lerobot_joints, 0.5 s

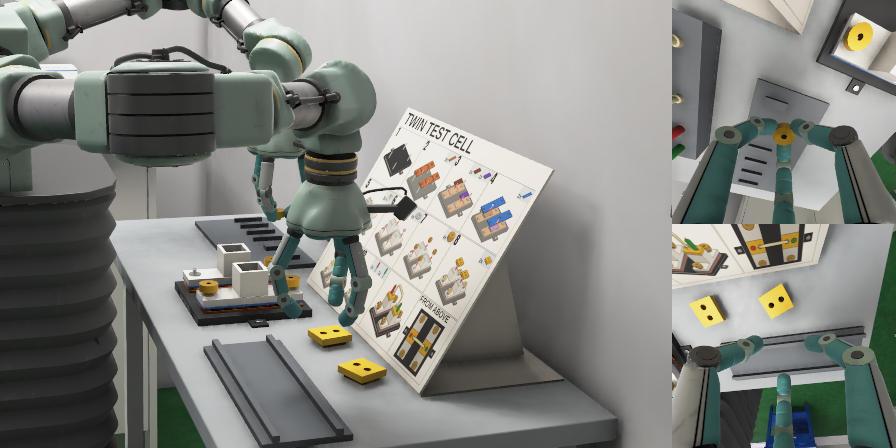R joints 113 70 -114 115 -116 102 -40, 411 -379 100, 0 1 -100, -61 -79 -1, 55, tips 0 -35 146, 31 17 147, -31 18 147. L joints 112 21 -120 101 -95 78 -80, 487 87 88, 0 1 -100, -63 -77 -1, 19, tips 0 17 146, 15 -8 146, -16 -9 146. Torso joints 339. Base. Camera 10 -1537 535, 32 91 -27, 95 -32 4
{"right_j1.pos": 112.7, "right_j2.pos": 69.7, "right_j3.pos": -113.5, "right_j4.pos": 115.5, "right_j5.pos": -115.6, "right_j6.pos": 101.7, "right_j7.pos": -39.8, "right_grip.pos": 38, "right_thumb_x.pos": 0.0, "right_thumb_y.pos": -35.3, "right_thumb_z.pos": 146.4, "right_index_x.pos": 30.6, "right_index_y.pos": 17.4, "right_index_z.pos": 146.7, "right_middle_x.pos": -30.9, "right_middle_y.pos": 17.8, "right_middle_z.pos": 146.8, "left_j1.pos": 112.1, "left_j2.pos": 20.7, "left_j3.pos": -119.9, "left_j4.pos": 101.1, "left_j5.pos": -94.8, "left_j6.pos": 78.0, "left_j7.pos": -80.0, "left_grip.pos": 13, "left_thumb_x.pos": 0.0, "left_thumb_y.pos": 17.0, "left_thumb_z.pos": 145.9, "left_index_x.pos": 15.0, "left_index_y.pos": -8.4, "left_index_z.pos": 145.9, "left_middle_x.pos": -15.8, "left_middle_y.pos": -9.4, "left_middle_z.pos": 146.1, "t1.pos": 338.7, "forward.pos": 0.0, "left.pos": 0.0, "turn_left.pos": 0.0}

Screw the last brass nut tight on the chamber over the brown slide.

{"right_j1.pos": 112.6, "right_j2.pos": 69.7, "right_j3.pos": -113.5, "right_j4.pos": 115.5, "right_j5.pos": -115.6, "right_j6.pos": 101.7, "right_j7.pos": -39.8, "right_grip.pos": 39, "right_thumb_x.pos": 0.0, "right_thumb_y.pos": -35.3, "right_thumb_z.pos": 146.9, "right_index_x.pos": 30.3, "right_index_y.pos": 17.3, "right_index_z.pos": 147.0, "right_middle_x.pos": -30.8, "right_middle_y.pos": 17.6, "right_middle_z.pos": 147.3, "left_j1.pos": 112.2, "left_j2.pos": 18.4, "left_j3.pos": -116.7, "left_j4.pos": 107.3, "left_j5.pos": -96.3, "left_j6.pos": 78.4, "left_j7.pos": -24.8, "left_grip.pos": 3, "left_thumb_x.pos": 0.0, "left_thumb_y.pos": 6.1, "left_thumb_z.pos": 141.0, "left_index_x.pos": -0.3, "left_index_y.pos": 0.1, "left_index_z.pos": 137.6, "left_middle_x.pos": -0.3, "left_middle_y.pos": -0.3, "left_middle_z.pos": 137.5, "t1.pos": 338.8, "forward.pos": -0.1, "left.pos": 0.0, "turn_left.pos": 0.0}
